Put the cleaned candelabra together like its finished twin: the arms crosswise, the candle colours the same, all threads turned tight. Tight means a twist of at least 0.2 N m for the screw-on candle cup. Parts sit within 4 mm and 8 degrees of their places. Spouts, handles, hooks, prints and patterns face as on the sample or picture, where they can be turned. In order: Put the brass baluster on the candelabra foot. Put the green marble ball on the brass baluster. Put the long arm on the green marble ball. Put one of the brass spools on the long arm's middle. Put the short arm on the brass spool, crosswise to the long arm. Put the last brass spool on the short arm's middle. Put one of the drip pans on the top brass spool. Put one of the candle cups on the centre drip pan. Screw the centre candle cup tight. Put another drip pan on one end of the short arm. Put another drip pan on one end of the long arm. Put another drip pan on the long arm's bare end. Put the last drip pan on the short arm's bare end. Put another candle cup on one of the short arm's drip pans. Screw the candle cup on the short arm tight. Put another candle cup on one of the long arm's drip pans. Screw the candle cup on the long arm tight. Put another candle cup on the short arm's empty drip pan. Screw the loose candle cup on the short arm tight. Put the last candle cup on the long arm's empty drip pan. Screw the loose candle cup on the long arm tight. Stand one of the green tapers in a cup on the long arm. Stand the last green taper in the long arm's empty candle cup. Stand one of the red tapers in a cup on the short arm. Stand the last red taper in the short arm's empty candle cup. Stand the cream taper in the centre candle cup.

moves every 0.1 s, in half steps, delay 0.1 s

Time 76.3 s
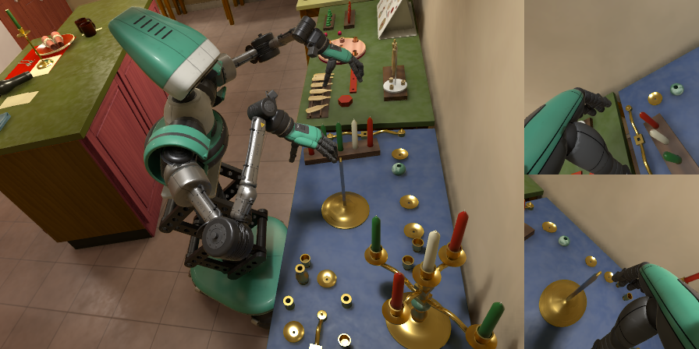C544 R499682443499600500600501497096t515488623i521606624m504606625r487607622l472604602e443671373 L532676522499600499400499504096t515512623i521394624m504394625r488393622l472396602e469665590

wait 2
Li501500500r500511501l500502501
Li502500500m501500500r500542494l502524507
Li502500500m502500500r502564467l506554496
Lr503551448l507561468
Lr502524456l504538454
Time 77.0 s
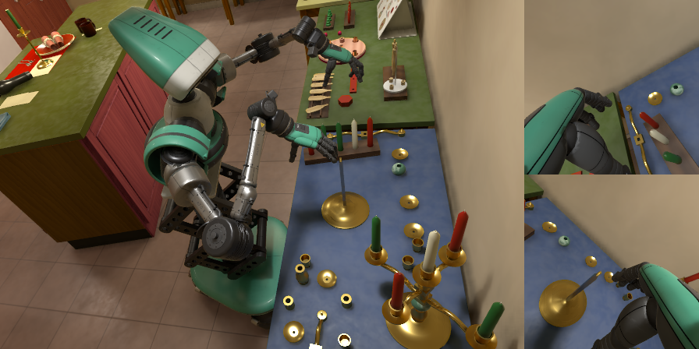C544 R499682443499600500600501497096t515488623i521606624m504606625r487607622l472604602e443671373 L532676522499600499400499504096t515512623i523395624m505394625r488437614l474422609e469665590

Li501500500r501504479l502512463
Ll500500486
Lr500499495l501500495
Ll500500497
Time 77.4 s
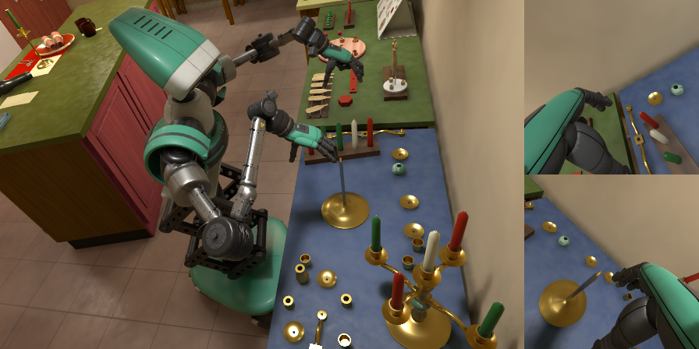C544 R499682443499600500600501497096t515488623i521606624m504606625r487607622l472604602e443671373 L532676522499600499400499504096t515512623i524395624m506394625r490461571l479461562e469665590

Ri501500500r500489501l500498501 Lr500500498l501500498
Ri502500500m501500500r500458494l502476507 Lr500500499l500500499
Rm502500500r502437467l506446496
Rm502500500r503449447l507439468
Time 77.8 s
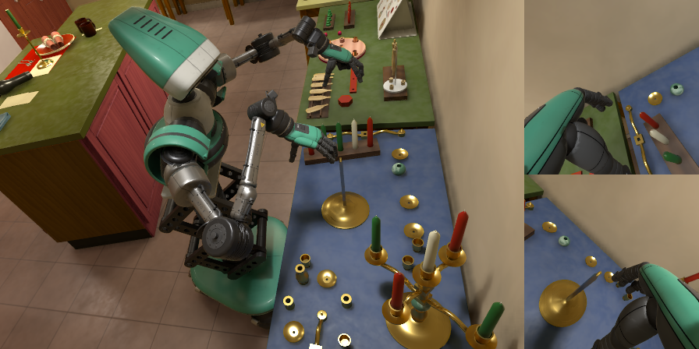C544 R499682443499600500600501497096t515488623i522605624m504606625r487591622l472598605e443671373 L532676522499600499400499504096t515512623i524395624m506394625r490460567l479461560e469665590

Ri501500500r502476456l505461455
Rr501496479l501489465
Rl500501483
Rr500500498
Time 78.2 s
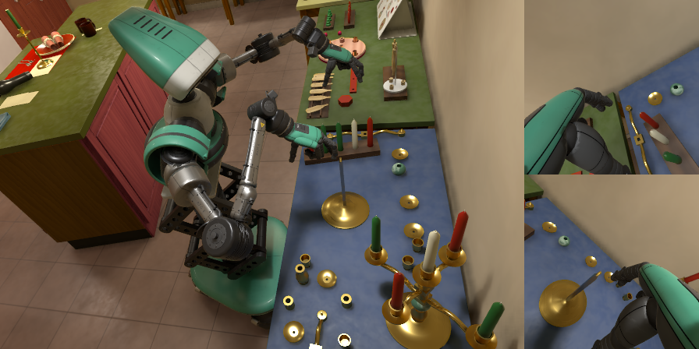C544 R499682443499600500600501497096t515488623i524605624m506606625r490540571l479538566e443671373 L532676522499600499400499504096t515512623i524395624m506394625r490460566l479461560e469665590

Rr500501496l501500497 B502500498
B509500493
Rr500500498 B518499485
Rr500500499 B526498478
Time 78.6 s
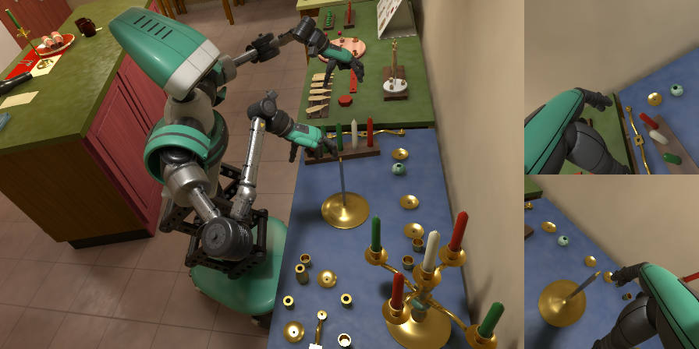C544 R499681443500600500600500496096t515488623i524605624m506606625r490540567l479539560e444671373 L533676522500600499400500505096t515512623i524395624m506394625r490460566l479461560e470665590

B532498473
L506502497 B535498470
B536497469
B534497470
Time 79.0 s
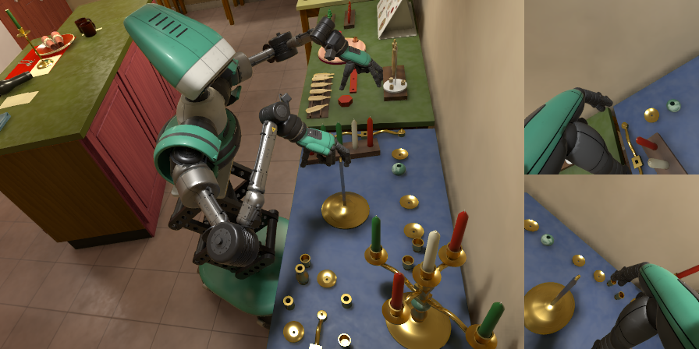C544 R508682434499600500599501489096t515488623i524605624m506606625r490540566l479539560e447671368 L548677510499600499401499512096t515512623i524395624m506394625r490460566l479461560e489665583

B530498474
B523499480
B515499487
hold
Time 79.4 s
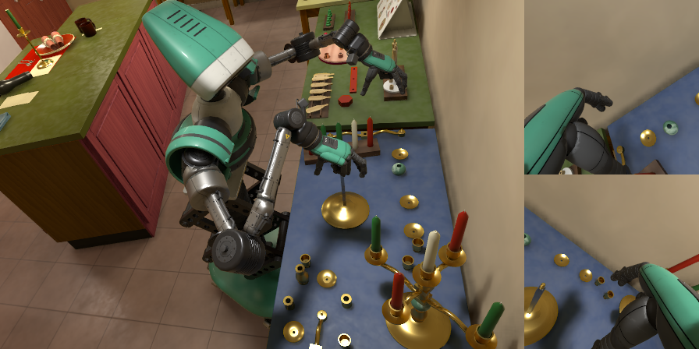C544 R516682424499600500598501482096t515488623i524605624m506606625r490540566l479539560e450671363 L561677497499600500402499519096t515512623i524395624m506394625r490460566l479461560e508665574

hold
hold
hold
R502500500
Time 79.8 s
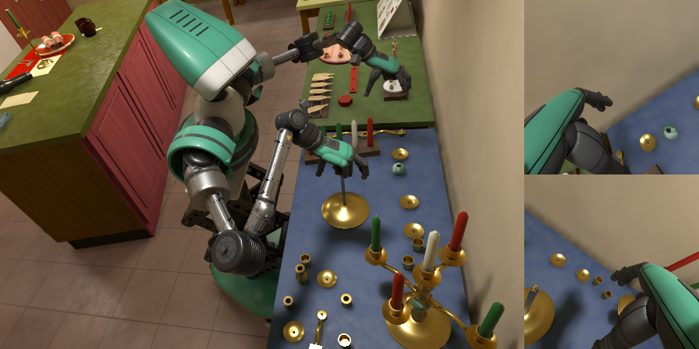C544 R516682423500600500598500481096t515488623i524605624m506606625r490540566l479539560e450671362 L562676496499600499402499520096t515512623i524395624m506394625r490460566l479461560e510665573

hold
L500500500
hold
hold
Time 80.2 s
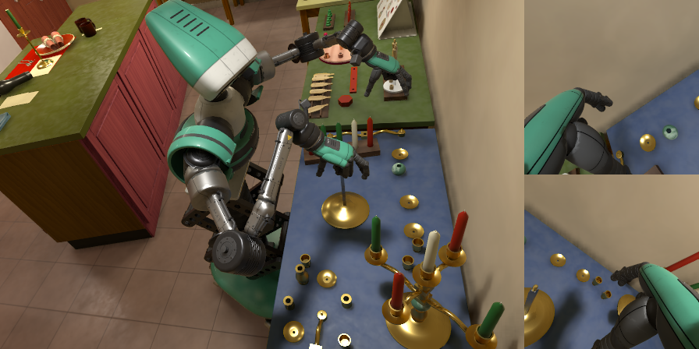C544 R517682423499600500598501481096t515488623i524605624m506606625r490540566l479539560e450671362 L562677496499600499402499520096t515512623i524395624m506394625r490460566l479461560e510665573

hold
R500496502502498500500i500498501
R501474518506488499500t500506501i500491501m500494500
R499448531512478498500t500511501i500486501m500488500
